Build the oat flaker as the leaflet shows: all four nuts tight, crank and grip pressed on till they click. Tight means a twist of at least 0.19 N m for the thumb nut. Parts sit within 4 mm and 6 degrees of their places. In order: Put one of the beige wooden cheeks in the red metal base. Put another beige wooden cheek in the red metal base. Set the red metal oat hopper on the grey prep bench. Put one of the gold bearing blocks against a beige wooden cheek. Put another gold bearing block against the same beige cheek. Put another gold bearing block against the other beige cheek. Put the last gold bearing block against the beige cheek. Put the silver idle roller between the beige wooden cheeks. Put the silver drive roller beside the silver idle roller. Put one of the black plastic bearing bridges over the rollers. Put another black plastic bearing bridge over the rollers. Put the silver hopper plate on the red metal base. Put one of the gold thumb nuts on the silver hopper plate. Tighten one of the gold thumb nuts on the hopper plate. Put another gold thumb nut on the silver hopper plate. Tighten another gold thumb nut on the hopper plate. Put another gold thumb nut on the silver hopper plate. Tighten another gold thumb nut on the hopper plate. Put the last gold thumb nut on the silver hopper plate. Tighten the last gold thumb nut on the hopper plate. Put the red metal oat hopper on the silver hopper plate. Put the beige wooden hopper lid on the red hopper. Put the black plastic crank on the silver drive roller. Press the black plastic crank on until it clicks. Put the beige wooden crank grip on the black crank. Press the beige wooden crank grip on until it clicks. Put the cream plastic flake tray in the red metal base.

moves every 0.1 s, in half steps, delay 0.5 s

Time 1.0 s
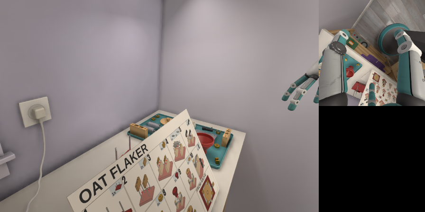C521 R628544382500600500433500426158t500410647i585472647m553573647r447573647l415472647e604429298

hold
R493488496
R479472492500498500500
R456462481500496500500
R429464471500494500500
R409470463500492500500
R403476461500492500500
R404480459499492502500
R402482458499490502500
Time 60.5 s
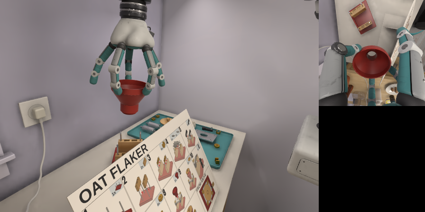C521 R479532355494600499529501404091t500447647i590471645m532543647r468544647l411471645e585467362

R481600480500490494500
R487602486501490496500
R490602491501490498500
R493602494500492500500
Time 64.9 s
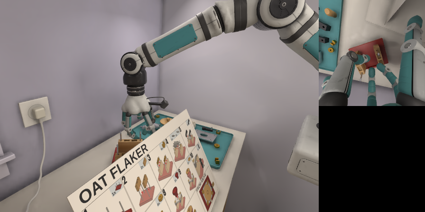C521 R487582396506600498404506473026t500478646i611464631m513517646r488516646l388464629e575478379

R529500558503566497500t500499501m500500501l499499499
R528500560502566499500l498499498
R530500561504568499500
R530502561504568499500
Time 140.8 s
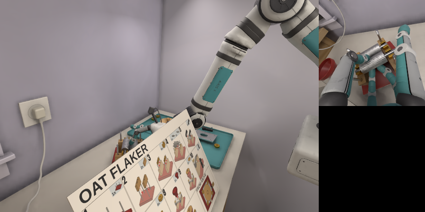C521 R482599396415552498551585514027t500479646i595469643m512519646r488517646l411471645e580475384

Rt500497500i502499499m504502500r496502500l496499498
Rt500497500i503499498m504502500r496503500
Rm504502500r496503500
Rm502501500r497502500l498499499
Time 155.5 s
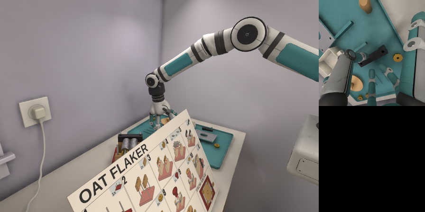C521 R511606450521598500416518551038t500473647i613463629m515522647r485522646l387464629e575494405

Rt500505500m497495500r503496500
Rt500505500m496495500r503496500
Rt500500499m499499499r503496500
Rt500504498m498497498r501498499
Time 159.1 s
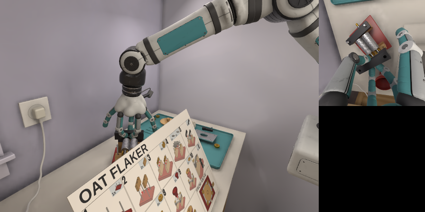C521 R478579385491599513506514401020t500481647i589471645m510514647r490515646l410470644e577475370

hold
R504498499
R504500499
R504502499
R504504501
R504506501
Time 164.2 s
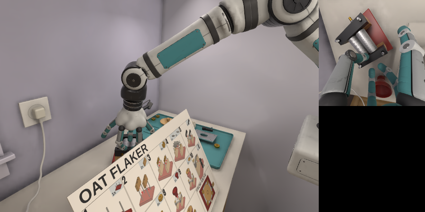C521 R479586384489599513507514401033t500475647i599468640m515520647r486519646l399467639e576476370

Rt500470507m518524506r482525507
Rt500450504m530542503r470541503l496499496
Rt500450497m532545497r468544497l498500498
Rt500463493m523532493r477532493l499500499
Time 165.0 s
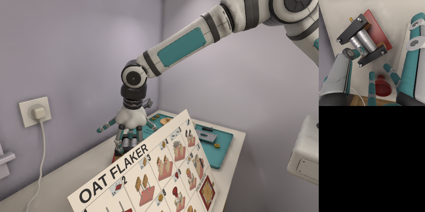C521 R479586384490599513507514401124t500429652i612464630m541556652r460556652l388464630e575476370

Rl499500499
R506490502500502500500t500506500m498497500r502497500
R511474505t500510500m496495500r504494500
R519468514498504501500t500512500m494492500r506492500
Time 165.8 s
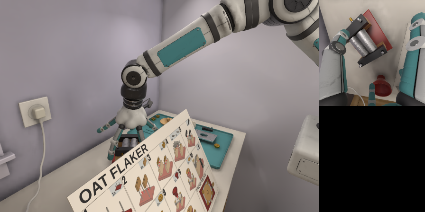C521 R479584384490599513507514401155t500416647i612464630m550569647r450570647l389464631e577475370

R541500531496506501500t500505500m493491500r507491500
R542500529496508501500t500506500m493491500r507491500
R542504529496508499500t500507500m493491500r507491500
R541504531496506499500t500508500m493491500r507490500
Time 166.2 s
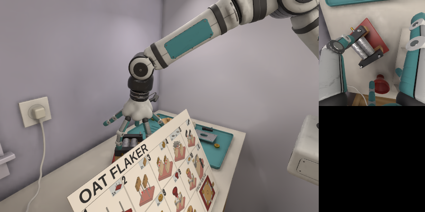C521 R486581390490599511503512401130t500427647i612464630m543559647r457559647l389464631e582470372

R541504531496506501500t500508500m493490500r507490500
R541504531498508501500t500508500m493490500r507490500
R542506529496508499500t500508500m493490496r507490496
R540506528496510499500t500509500m493490492r507490492
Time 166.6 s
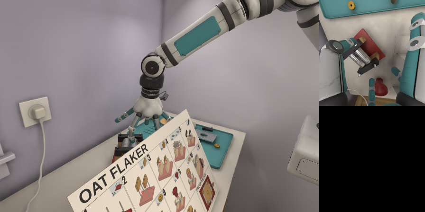C521 R494581395490599509498509400111t500432647i612464630m536549647r464550647l389464631e587466375

R539506530496510501500t500510499m493491488r507491489
R541506531496508501500t500511499m494491490r506492490
R541506531496508501500t500511495m498497494r502497494
R541506531496510499500t500511491m498497497r502497497
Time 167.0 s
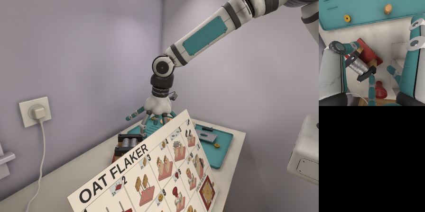C521 R503583403491599507492506400082t500443647i612464630m527537646r473537646l389464631e591463378

R542508529496510499500t500511488
R540508528496508501500t500508491
R541508531496508501500t500504495
R541508531494510498500t500502498m499499500
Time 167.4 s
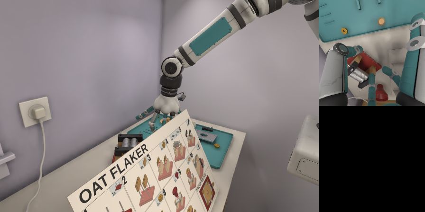C521 R510585408490599504486503401058t500455646i612464630m519526635r481527635l389464631e595461381

R542508529494510498500t500502499
R540508528496510499500t500500501m499498499r502498499l499499499
R540508528496508499500t500499501m500499500r501499500l498499498
R539508530496508499500r501499499
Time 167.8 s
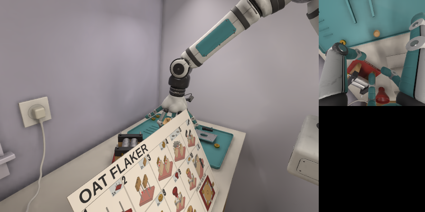C521 R519587415491600501479499402046t500468633i612464630m518525633r482525633l389464631e598459384

R541510531496510499500t500503498i499500501m498498499r501498499l500500499
R539510530496510501500t500500499i501499499m500501500r499500500l500500499
R540510528496508501500i501500500m499500500r500499500
R540510528496508499500t500502499i498501502m499498499r501498499l499500499
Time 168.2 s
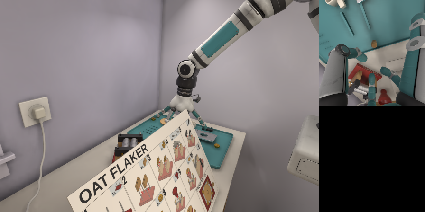C521 R527589421491600499472496404044t500469633i612464630m517524632r483524633l389464631e601459388

R540510528496508499500t500505497i494502505m497496497r503496497l501501501
R542510529496508499500t500506497i492502507m497496497r503496497l504501503
R542512529496508499500t500499501i504499496m502503501r499503501l497499498
R539512530496508499500i508497492l496499496
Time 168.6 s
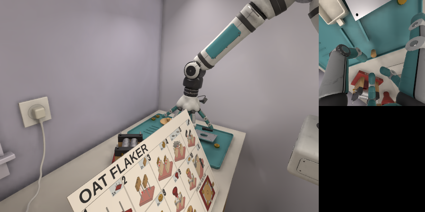C521 R536592428491600495466492406043t500469633i613463629m517523632r483523632l391464632e603458391

R537512530496508499500i508497493l494498495
R540514528496506499500t500499501i505498495
R540516526498506499500i503499498
R538518526499506498500i503499497l496499496
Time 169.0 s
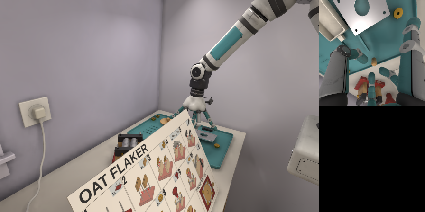C521 R543594433492599493460490409034t500474630i605466636m514520630r485520630l396466637e605459395

R536520525497506497500l497499497
R534524525498506499500l497499497
R531530522498506499500
R523536513498504499500l496499496
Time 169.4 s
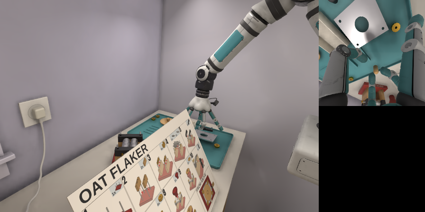C521 R552598440492599490455488411043t500470633i610464631m517524632r483524632l391464633e607460400

R511536505
R502530499
R501514498
hold
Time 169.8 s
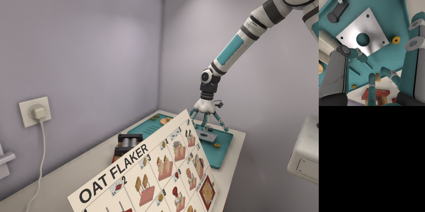C521 R558602445492599489452487414043t500470633i613463629m517524632r483524632l390464632e607462405

hold
R501512498500502500500
R499526496
R499530496
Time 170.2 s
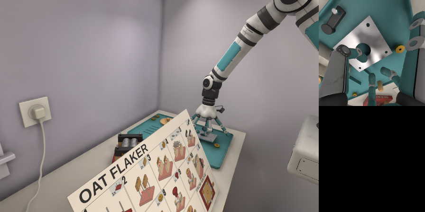C521 R560610446493599488451486414043t500470633i613463629m517524632r483524632l389464631e605465408

R499524496
R501512498
hold
R502498501
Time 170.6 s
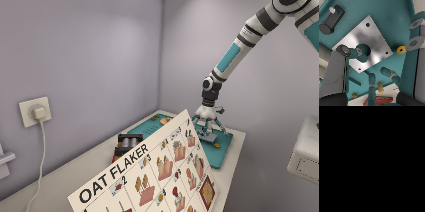C521 R560613445493599488450486415043t500470633i613463629m517524632r483524632l389464631e604467409

Rt500503500m499499501r500499501l498499498
Rt500506500m497496501r502496501
Rm497496500
Rt500505500m497495500r503496500
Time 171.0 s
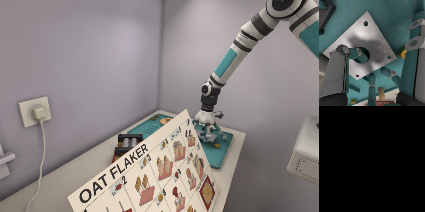C521 R559616445493599488450486415043t500470633i613463629m517524632r483524632l389464631e602469411

Rt500499500m497495500r503495500
Rt500502498i499500501m499498498r502498498
Rt500507495i495502504m496495495r504494495l501500500
Rt500513491i494502505m494492492r506492492l504501503
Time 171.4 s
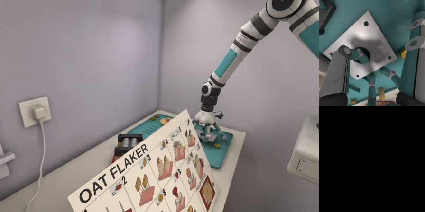C521 R559616445493599488450486415036t500475633i613463629m515522633r484522633l389464631e602469411

Rt500513491i494502505m494491493r506491493l506502505
Rt500513492i494502505m495490494r505490494l505502504
Ri494502505l503501502
Ri494502505l503501502
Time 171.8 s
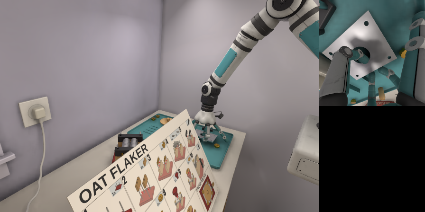C521 R559616445493599488450486415031t500476632i610464631m513519632r487519632l391464633e602469411

R502500499i494502504r504490494
Ri494502504m496490494
Ri494502504
Ri493502504r503490494
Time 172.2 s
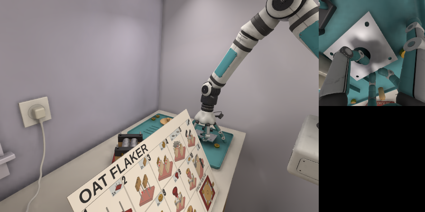C521 R559616445493599489450487415030t500477632i604466637m512519631r488519632l399467639e602469410

hold
hold
R502476499
R501450498498502499500i496502502m497489494
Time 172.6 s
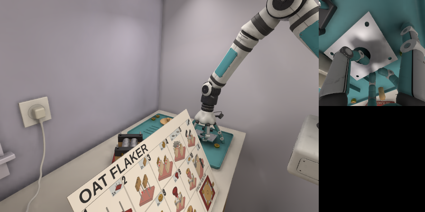C521 R559616445492599489450487415030t500477632i597468642m512519631r488519632l400468640e602469410

R499420498498508499500t500513491i497501502l499499499
R495402496499512498500t500514489i497501501m498492496r502492496
R488392492501514496500t500515487m498495498r502494498l497499498
R479390488501516496500
R464396479502518494500
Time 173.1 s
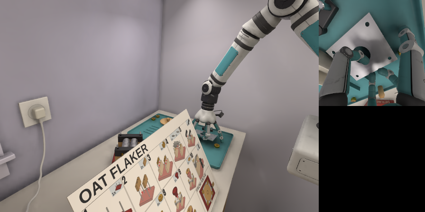C521 R559609445493599489449486415027t500476634i592470644m512516630r488516630l403469642e604466408

R450406473502520494500t500515486i499500500m499494498r501494498
R435422466502520494500
R424434461501522496500
R415450454501524496500
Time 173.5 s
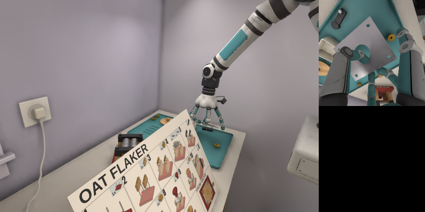C521 R556586443494599490439488422027t500476634i590471645m512516630r488516630l403468642e612456397

R412460451502524494500
R408472450502524494500
R406478450501526496500t500516485m500494498r500494498
R407484448503526497500
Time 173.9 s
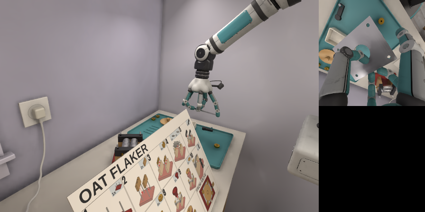C521 R541571435496600492427492432027t500476634i588471645m512516630r488516630l402468642e613453389

R407488448503524497500
R407494448503524497500
R406498450503524497500
R406502450503524497500m500494499r500494499
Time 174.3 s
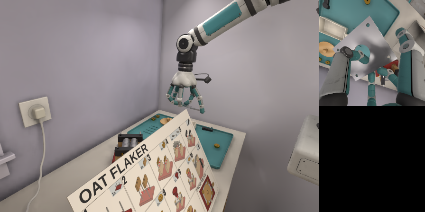C521 R520565424499600494415497447027t500476634i588471645m512516630r487516630l402468642e604457387

R406506450503524497500
R406514450503522497500
R408522450505520497500
R414536452504518499500
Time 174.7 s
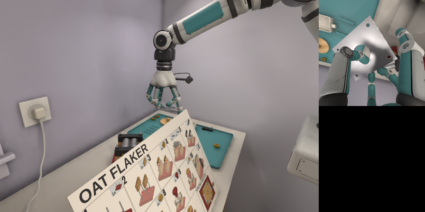C521 R502565414502600497408500461027t500476634i588471645m512516630r487516630l402468642e590464384

R423550457502518499500
R442568469502516499500t500516484m500492497r499492498
R464578481502512501500
R484566491501508502500
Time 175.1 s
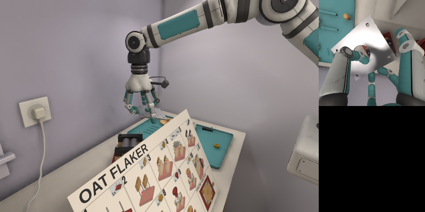C521 R479569402505600499402505479028t500477633i588471645m513517631r487517631l402468642e575479382

R497546497
R504522501
R504506501500500500500
hold
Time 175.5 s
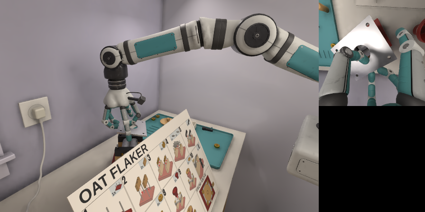C521 R468583396507600500401507489028t500477633i588471645m513517631r487517632l402468642e563499379

hold
hold
hold
R504498501
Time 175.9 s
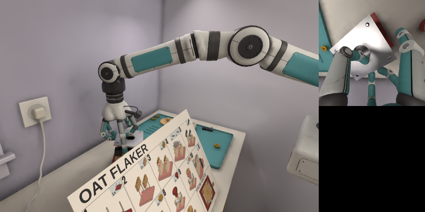C521 R467589396506600501401506491029t500477633i588471645m513517632r487517632l402468642e562502379

R504500501m501492497
R504504501
R504506499
R504506499
R502508499
R502508501
R504508501
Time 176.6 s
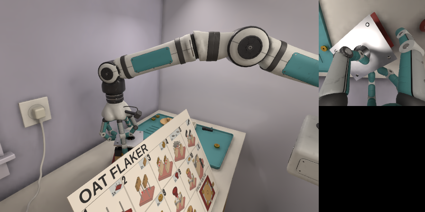C521 R467590396506600501401506491029t500477633i588471645m513517632r487517632l402468642e561503379

R504506501
hold
hold
Rm501489495r499489495
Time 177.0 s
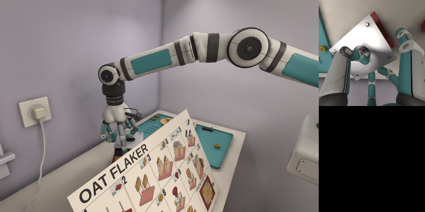C521 R467593396506600501401506491029t500477632i588471645m513518632r487518633l402468642e561504379

hold
R502498499t500511491m501492496r499492496
Rt500504497m500497499r500497499l499500500
Rt500499500m500501500r500500501
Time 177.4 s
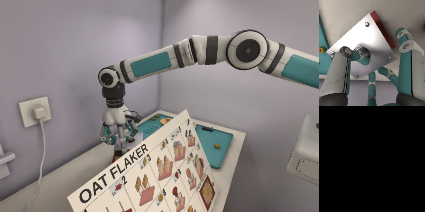C521 R467594396506600501401506491030t500477631i588471645m513519633r487519634l402468642e561504379

R504498501r500501500
Rt500499500m501501500r499501500
Rt500499500l501500501
Rt500497500i503499499m503502500r497503500l499500500
Rt500494500i510497495m504504499r496505499l494498496
Ri513496492r496504499l490497492
Rt500497501i513496492r498502499l492497494
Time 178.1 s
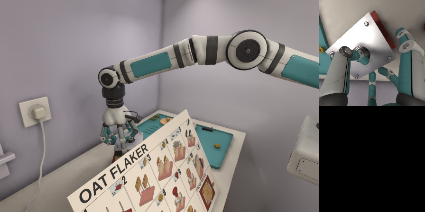C521 R467594396506600501401506491033t500476632i588471645m513520633r487520634l402468641e561504379

Ri512496492m501501500
Rl491497492
Ri507498494
Ri506498495l496499497
Rl496499496
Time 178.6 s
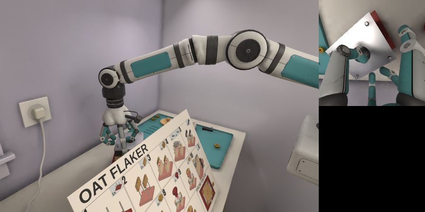C521 R467594396506600501401506491044t500470632i600467638m517524632r483524633l396466637e561504379

R502494499l497499497
R502474499
R502452501
R502450501
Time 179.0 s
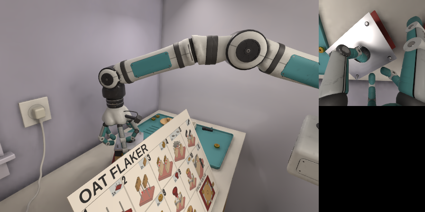C521 R467594396506600501401506491044t500470633i610464631m517524632r483524633l390464632e561504379

R504466501
R502482499
R502490501
hold
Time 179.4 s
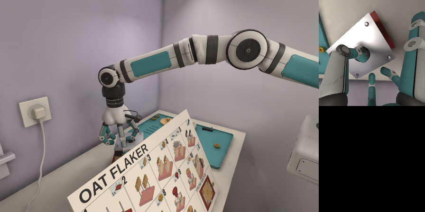C521 R467589396506600501401506491044t500470633i613463629m517524632r483524633l387463629e561502379

hold
R504498499
Rt500493506i496501503m504506506r496506506l504501503
Rt500477514i488504510m515521515r485520515l512504510
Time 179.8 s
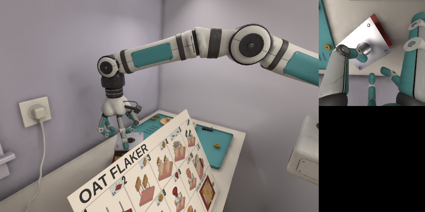C521 R467585396506600501401506491044t500470633i613463629m517524632r483524633l387463629e562501379

Rt500457515i479507514m525535515r475535515l521507514
Rt500453509i477508514m530541508r470541508l523507514
Rt500464501m520528501r480528501
Rt500480497m512517497r488517497l509503504
hold
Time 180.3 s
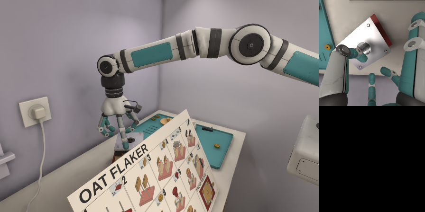C521 R467585396506600501401506491060t500462639i609464633m522531639r478531639l391465632e562501379

hold
R512480503500496500500t500505500i498501500m500499500r500499499l502501500
R521464506500492500500t500510500i495502500m497495500r503496500l505502500
R536462511499490502500t500512500i492502500m495492500r505493500l508503500
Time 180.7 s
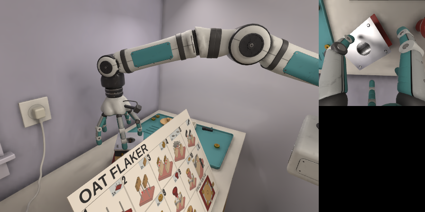C521 R467585396506600501401506491156t500413648i587472646m550570648r450570648l413471646e562501379

R548474514499488502500t500510500i490503500m494492500r506492500l510503500
R556482516498484499500t500507500i490503500m494492500r506491500l510503500
R558488517498482499500t500505500i490503500m494492500r506491500l510503500
R558492517498482499500t500504500i490503500m494491500r506491500l510503500
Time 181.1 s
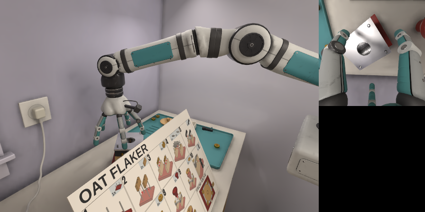C521 R468582397506600501401506489158t500413647i585473647m552572647r448571647l416473646e564497379

R558492517500482500500t500504500i490503500m494491500r506491500l511504500
R558494517500482500500t500505500i490503500m493491500r506491500l511504500
R558494517500480500500t500506500i489503500m493491500r507491500l511504500
R557496519498478499500t500507500i489504500m493491500r507491500l511503500
